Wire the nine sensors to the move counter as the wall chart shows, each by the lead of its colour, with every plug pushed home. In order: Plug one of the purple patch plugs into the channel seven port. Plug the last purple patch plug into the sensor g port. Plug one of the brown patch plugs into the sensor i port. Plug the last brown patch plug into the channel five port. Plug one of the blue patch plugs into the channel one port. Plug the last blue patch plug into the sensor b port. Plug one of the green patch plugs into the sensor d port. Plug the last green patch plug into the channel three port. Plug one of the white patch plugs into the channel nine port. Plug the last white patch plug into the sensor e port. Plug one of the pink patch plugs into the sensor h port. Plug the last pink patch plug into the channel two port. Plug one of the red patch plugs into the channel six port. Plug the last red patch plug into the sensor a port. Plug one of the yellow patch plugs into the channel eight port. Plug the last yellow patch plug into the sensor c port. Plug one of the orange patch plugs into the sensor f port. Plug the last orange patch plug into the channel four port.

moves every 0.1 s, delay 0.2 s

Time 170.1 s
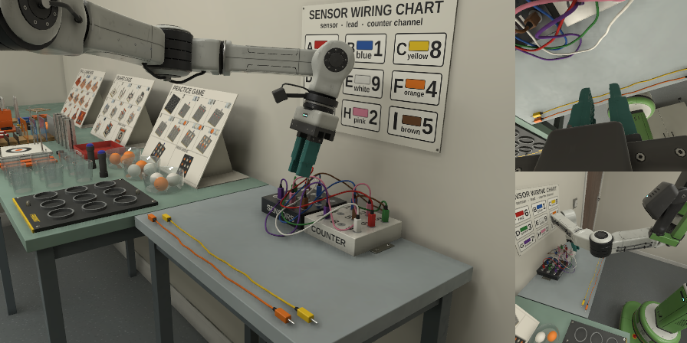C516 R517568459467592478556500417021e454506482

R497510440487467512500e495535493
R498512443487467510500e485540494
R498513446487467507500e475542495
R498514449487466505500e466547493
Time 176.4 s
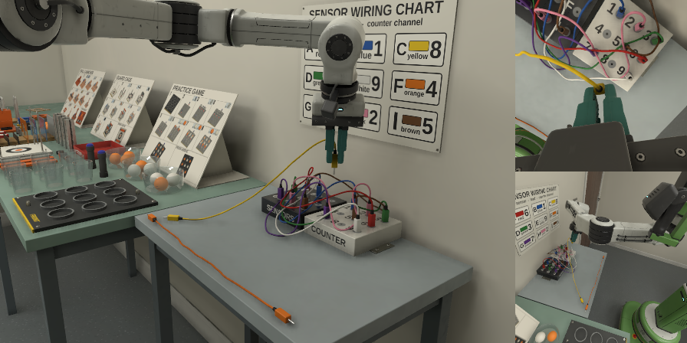C516 R537559468504596528599500485011e460492481

R505522500516500497500
R503527499514500498500
R501533499508500499500
R501535499e508519493
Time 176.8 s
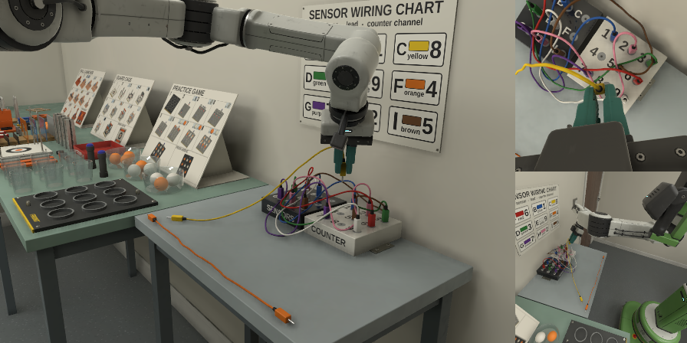C516 R541567469508586550599500485011e467493477

R500529500
R500520500
R499516500
R500515500
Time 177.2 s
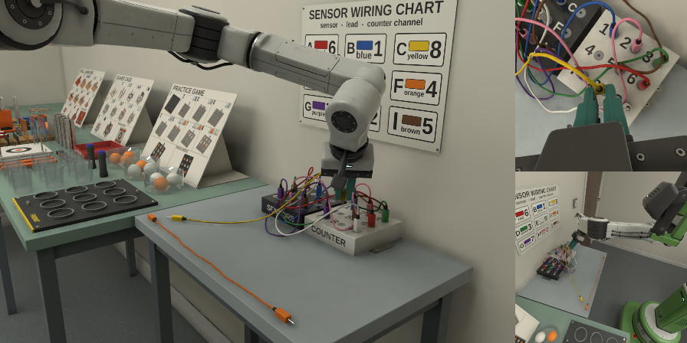C516 R541581469508584554599500485011e469500475

R500513499
R500509500
R500506500
R500504500
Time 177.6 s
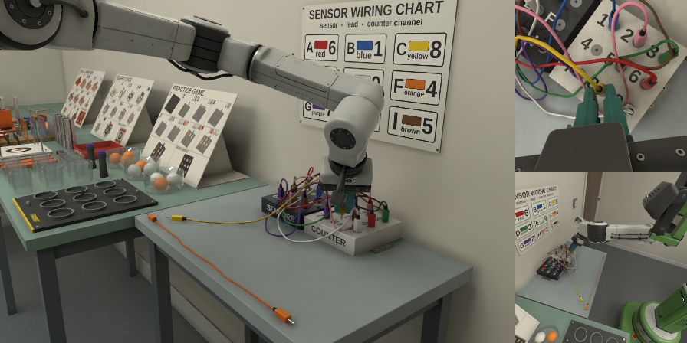C516 R541586469508584554599500485011e470504474

R500504499
R500505500
R499507500
R500509500e504502497
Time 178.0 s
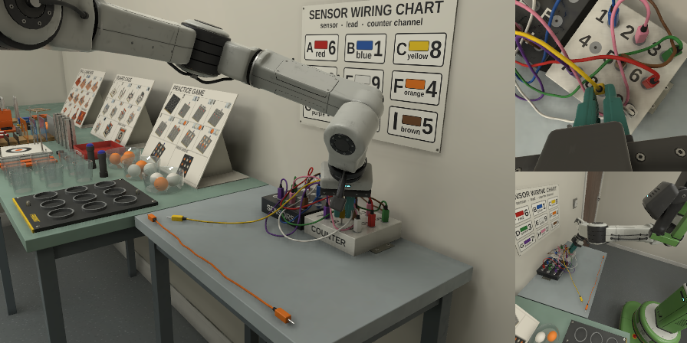C516 R541588469508584554599500485011e470505474

R500511500e502503498
R500511500
R500510500
R500506500
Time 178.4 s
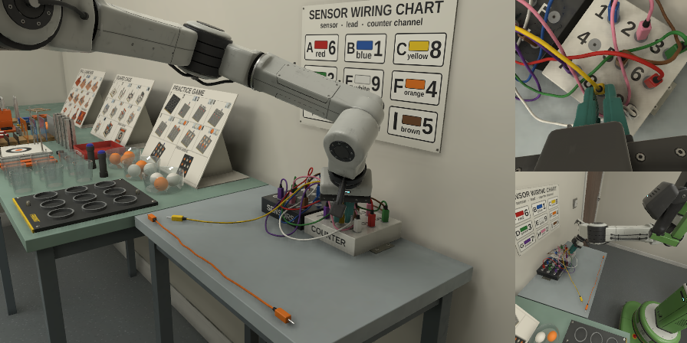C516 R541591469508584554599500485011e471506473

R500502500
R500499500
R500498500
R500498500500500500500
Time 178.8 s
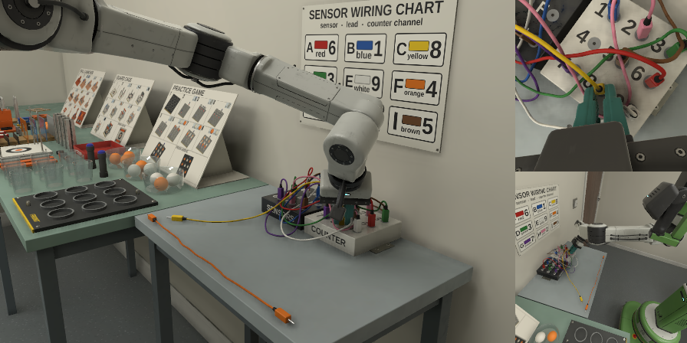C516 R541591469508584554599500485011e470506473

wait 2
R500498500501500500515
R500498500501500500510
hold
R500498500500500500500
